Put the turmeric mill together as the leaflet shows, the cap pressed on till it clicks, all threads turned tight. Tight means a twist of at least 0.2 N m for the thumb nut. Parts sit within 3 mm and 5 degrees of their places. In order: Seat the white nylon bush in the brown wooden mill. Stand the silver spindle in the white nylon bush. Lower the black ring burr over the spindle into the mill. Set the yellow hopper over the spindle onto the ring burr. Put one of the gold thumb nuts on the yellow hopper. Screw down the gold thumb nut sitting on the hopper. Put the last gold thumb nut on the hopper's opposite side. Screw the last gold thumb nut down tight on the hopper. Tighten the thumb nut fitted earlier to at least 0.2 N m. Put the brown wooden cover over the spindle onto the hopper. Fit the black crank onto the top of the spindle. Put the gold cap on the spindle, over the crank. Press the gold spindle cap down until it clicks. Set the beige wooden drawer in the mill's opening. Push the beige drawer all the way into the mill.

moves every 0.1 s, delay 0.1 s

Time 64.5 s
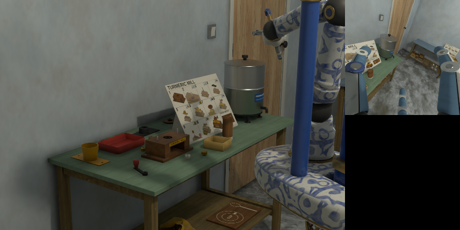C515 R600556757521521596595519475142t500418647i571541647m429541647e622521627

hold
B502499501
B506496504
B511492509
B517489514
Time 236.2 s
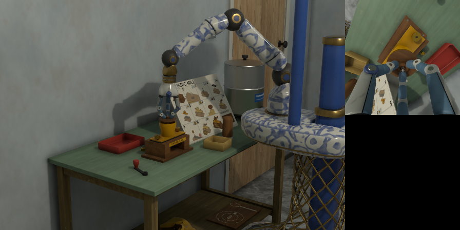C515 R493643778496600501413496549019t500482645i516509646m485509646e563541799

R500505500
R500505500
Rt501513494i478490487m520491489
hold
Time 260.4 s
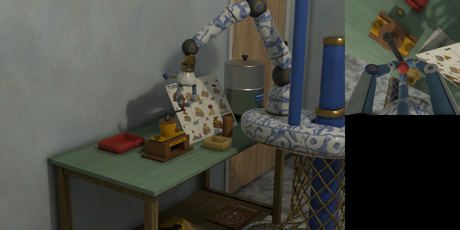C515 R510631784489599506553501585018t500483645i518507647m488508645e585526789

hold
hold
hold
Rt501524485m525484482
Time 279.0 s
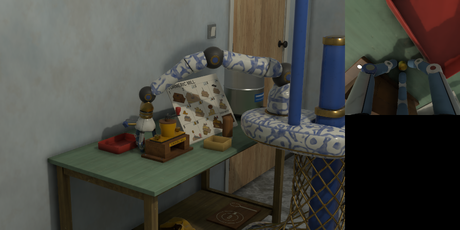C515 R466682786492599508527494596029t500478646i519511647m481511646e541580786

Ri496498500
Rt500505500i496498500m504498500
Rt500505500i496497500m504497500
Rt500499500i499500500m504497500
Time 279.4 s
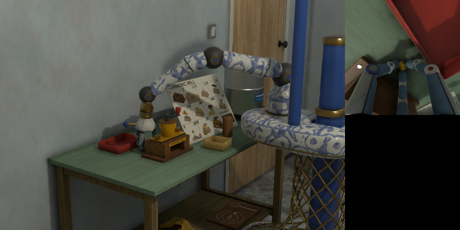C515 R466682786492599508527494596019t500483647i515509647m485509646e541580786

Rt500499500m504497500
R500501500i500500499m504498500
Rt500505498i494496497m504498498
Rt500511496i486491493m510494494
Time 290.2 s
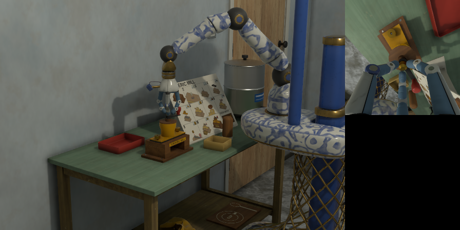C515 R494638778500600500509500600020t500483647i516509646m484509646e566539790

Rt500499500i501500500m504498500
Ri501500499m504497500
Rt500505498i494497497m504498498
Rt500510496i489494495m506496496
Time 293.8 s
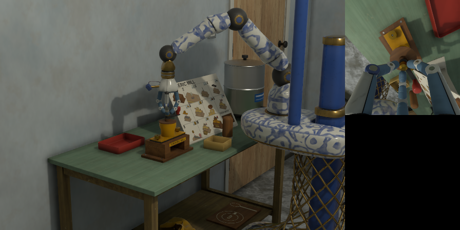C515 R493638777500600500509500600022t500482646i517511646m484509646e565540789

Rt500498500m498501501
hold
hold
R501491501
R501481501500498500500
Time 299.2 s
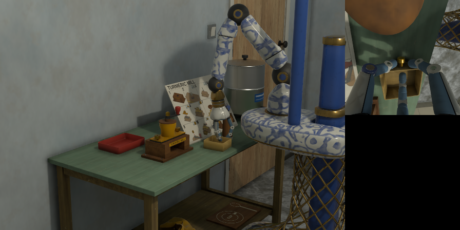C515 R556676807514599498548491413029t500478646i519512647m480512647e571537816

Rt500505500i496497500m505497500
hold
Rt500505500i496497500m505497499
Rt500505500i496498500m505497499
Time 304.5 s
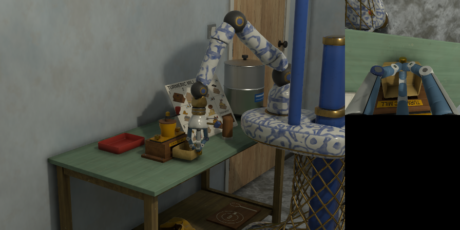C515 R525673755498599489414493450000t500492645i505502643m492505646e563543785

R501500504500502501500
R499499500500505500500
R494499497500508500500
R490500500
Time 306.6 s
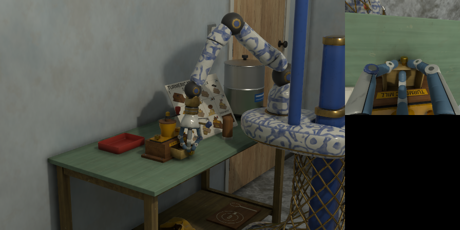C515 R516674760494599490410491458023t500480647i518511648m485509647e561545786

hold
R500499500t500502499i497498499
R501494500
R502488499501501500500
R505485496504501502500t500505498i494497497m506497497
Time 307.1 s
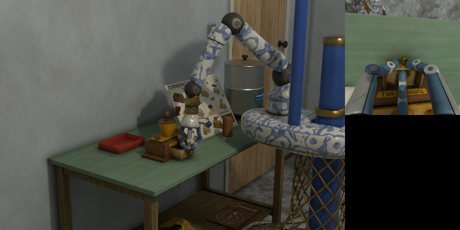C515 R516673760494599490410491458019t500483647i515509647m485509647e562544786

R508487491507502503500t500501500i499499500m501499500
R513493486511503505500t500505498i493496497m506496497
R515500485514503507500t500500501i501500501m499500501
R516511485514502510500t500503501i498499501m502499501
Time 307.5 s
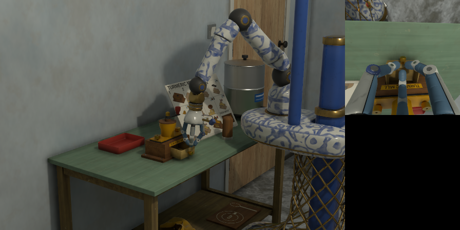C515 R520668757490599501409491460012t500486646i512507645m488507645e569540776

R513520488513501513500i499499502
R504520496512501514500t500504501i497498501m503498501
R494515504510500513500t500505500i496498500m504498500
R484509512507500510500t500505500i495497500m504498500
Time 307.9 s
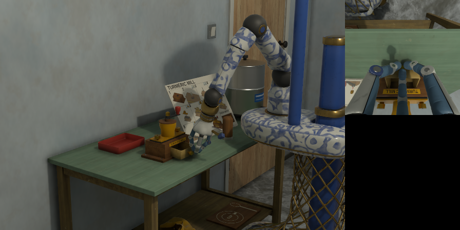C515 R524675753474594520410484460007t500489647i510506647m490506647e581546750

R477505517505500507500t500506500i495497500m503498501
R474504519t500505499i496498499m499502503
R474506519t500510495i492496495m498503502
R480507515501500501500t500515493i487494493m498503502
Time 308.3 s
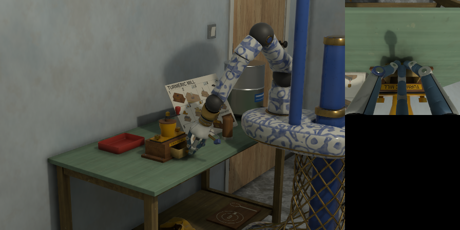C515 R517676759464589527412478458004t500486650i510505649m503497641e583551742

R490504508i486491492m501500500
R498499503t500514494i486489492m502498500
Rt500514493i485488491m503497499
Rt500515493i484488490m503497498
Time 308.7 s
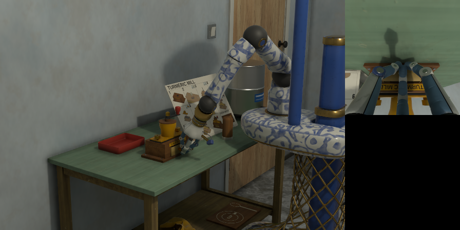C515 R511678763464589528412477458000t500490649i509508649m502500642e579554743

Rt500516492i482487489m504496497
Rt500516491i481486487m505496496
Rt500514493i484488490m503497498
R501499499t500509496i491492494m497501502
R504494497t500508496
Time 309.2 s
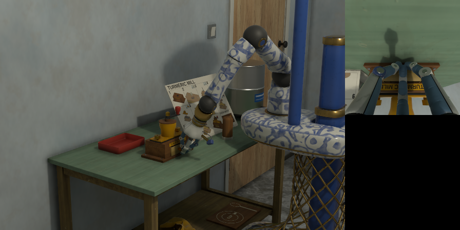C515 R511678763463589528412477458000t500490649i509508649m502500642e579554743

R508487494499500500500m497501502
R513479492494499498500
R515473491488498497500t500508496i492492495m497501502
R514470493484498497500t500499498i499496497m489506504
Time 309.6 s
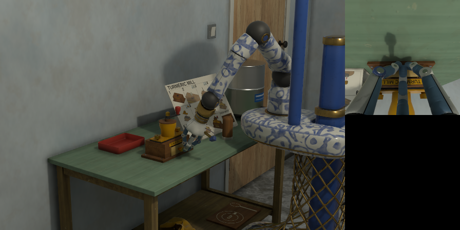C515 R515672760464590524412476458000t500490649i509509649m501500642e582548747

R512469494483497496500t500483499i513504498m476514505
R512463493485497496500t500477498i523510498m467519505
R513456492488498497500t500476499i522512499m474515501
R514453490491499497500m485508500
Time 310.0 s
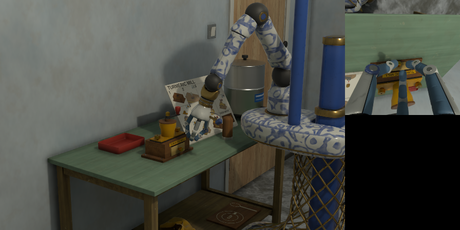C515 R520658756468595501413471461029t500475648i519511647m482512647e584532770

R514453489492499497500t500494499
R512459491493499498500m498500500
R510466493494499498500
R507476495496499498500
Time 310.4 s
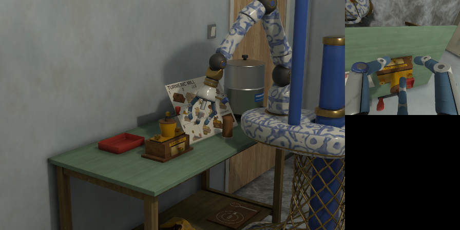C515 R526639752470595490413468463060t500462646i532519647m467519647e596522785

R504486496
R502493498499500500500
R501498499499500500500
hold
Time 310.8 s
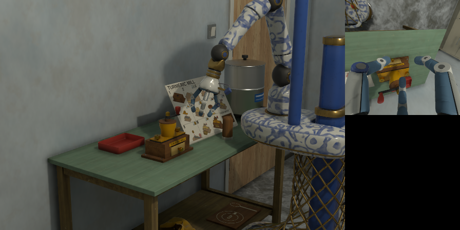C515 R529631750471595486413468463060t500462646i533519647m467519647e602520789

hold
hold
R499504501501500500500t500504500i496497500m505498500
R498509502503500500500
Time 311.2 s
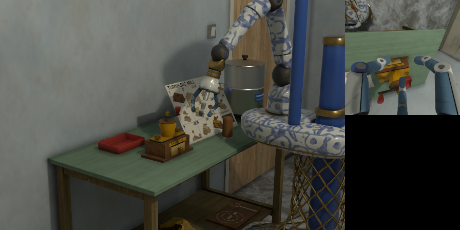C515 R529632750471595486413468464060t500462646i533519647m467519647e602520789

R496516503506501500500t500504500i496497500m505497500
R494522503508501501500t500504500i496498500m504497500
R494525504509501501500t500504500i496498500m504497500
R494525504509502502500t500504500i496498500m504497500
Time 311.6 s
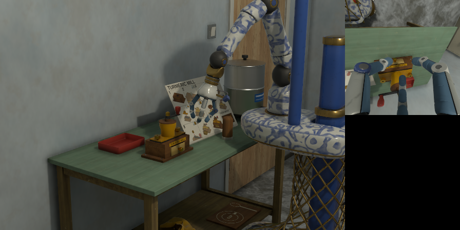C515 R527640751471596495412471461047t500468646i527516647m473515647e596522785

R494525504509502502500t500504500i496498500m505497500
R494526504510501501500t500504500i496497500m505498500
R494526504510501501500t500504500i496497500m505498500
R494525504509502502500t500504501i496497500m505497500
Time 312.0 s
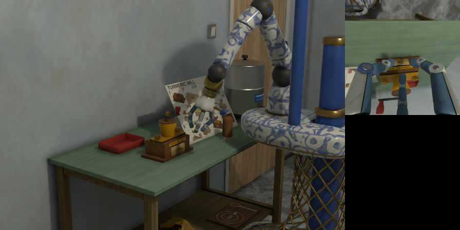C515 R524651754470595509412476459036t500473646i523513647m479512647e589528774

R494525504509502502500t500504501i496498500m504497500
R494525504508501502500t500505500i495498500m505497500e494521467
R494523504507500502500t500506500i495498500m505497500
R494520504505500502500t500506500i495498500m505497500
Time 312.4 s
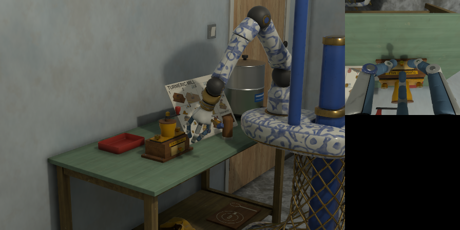C515 R521662756468592522411479459025t500478647i518510647m484509647e585536760

R494518505503501502500t500505500i496497500m505497500
R494517505t500506500i496497500m505497500
R494516504501500502500t500506500i495497500m505497500
R494516505501499502500t500505500i495497500m505497500
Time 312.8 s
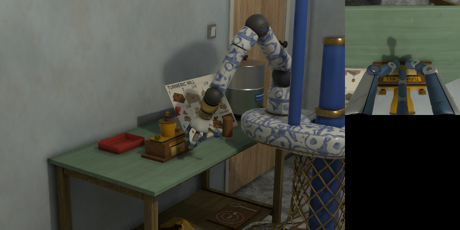C515 R518670758466590526411479459011t500486647i513507647m490506647e582544752

R494514505501499502500t500506500i495497500m505497500
R493512505501500501500t500506500i495497500m505497500
R493508505t500506499i495497499m503498499
R493505506t500505497i493496496m508496495
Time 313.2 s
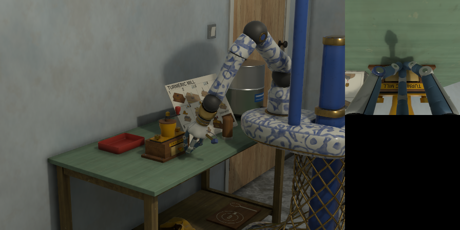C515 R515677760464589527412478458000t500492648i508504648m494504648e579550747

R493503506t500505497i493496496m507496495
R493501506m507496496
R493500505t500505498i494497497
R494500505
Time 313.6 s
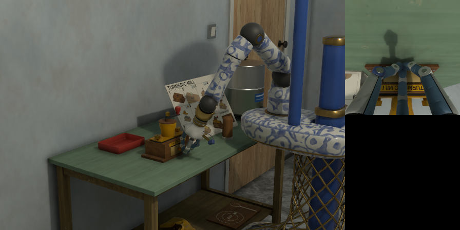C515 R512678763464589527412478458000t500492647i507504647m494503647e576552748

R495500504
R495500504m505497497
Rt500505497i494498497m504498497
Rt500505497m504499498
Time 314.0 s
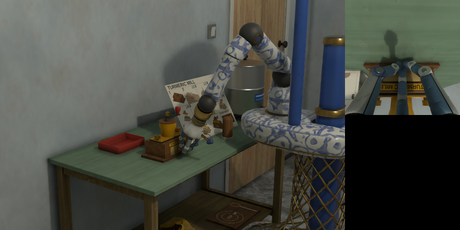C515 R511678763464589527412478458000t500491647i509502647m497501646e575552748

R497501503i494498497
Rt500505497m503500498
hold
Rt500504497i494499497
R498500502t500504498m502501499
R502496499t500504498i495499497m502501499
R508491495499500500500
R516482490494499499500
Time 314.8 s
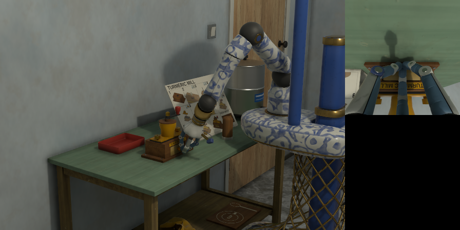C515 R512676763464589527412477458000t500491646i508503647m495503647e576551749

R520475487489498498500t500502499m504499498
R517472490485498497500t500494500i503502500m496504500
R514470492484498496500t500479501i517510501m481512501
R513462492485497496500t500471500i526515500m472517500
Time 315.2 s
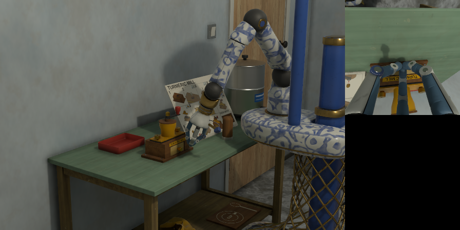C515 R519666758466593510413473460005t500488646i510504646m493505646e581539759

R513455491487498497500t500476500i522514500m476514500
R514451491490499498500t500488499
R513452491492498497500m494503500
R511457491493498497500m498500500
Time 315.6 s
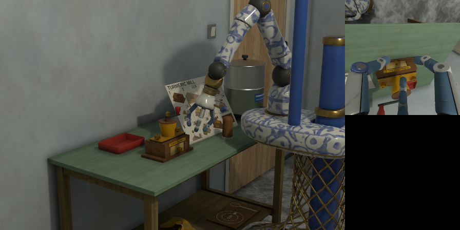C515 R525646753469595493413469462061t500461646i533518647m468521647e588526782

R509464492494499498500t500501500
R507475494496499498500i499500500
R504485496m500499500
R501493498499500499500
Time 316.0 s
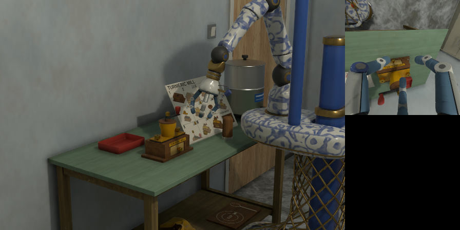C515 R529633750471595486413468463062t500461646i534519647m466520647e599521791

R501498500499500500500m501499500
hold
R500500500
hold
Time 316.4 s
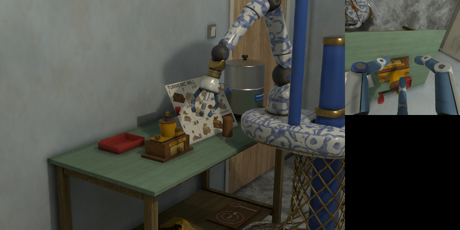C515 R529632750471595485413468463061t500462646i533519647m467519647e601520791

hold
hold
hold
hold
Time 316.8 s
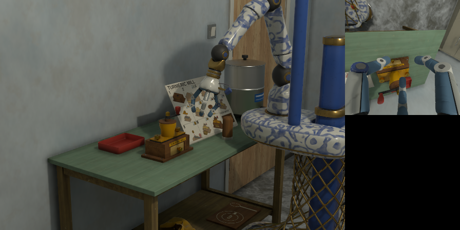C515 R529632750472595485413468463061t500462646i533519647m467519647e601520791

hold
hold
hold
hold
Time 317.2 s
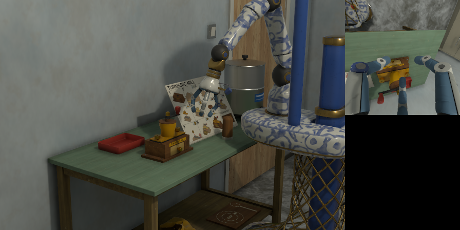C515 R529632750472595485413468463061t500462646i533519647m467519647e600520791

done
